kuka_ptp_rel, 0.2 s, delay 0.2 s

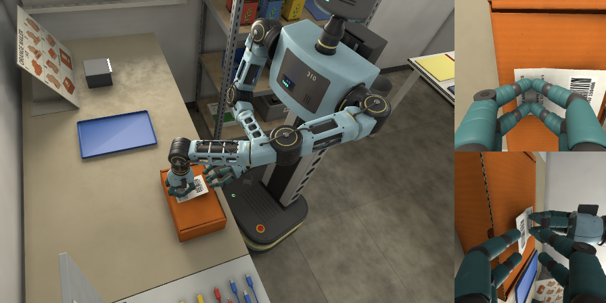R joints 16 3 -70 95 -52 -90 82, 458 11 869, 90 -24 -36, 34 -9 93, 23, tips 19 -20 132, 19 19 131, -19 19 131, -19 -20 131. L joints 76 -10 -94 31 84 -77 27, 562 -18 839, 0 0 -100, -96 26 0, 0, tips 18 8 128, 19 -5 128, -19 -6 128, -19 7 128. Torso joints 706. Base. Camera 862 459 1794, -45 -43 -78, -80 59 13

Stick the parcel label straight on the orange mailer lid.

R: PTP_REL {A1 0.04, A2 -0.01, A3 0.03, A4 -0.13, A5 0.03, A6 0.09, A7 0.06}
R: GRIP(23.7)
L: SET_index({index_x 0.0, index_y -1.2, index_z 1.0})
L: SET_middle({middle_x 0.0, middle_y -2.1, middle_z 1.1})
L: SET_ring({ring_x 0.0, ring_y 1.6, ring_z 0.9})
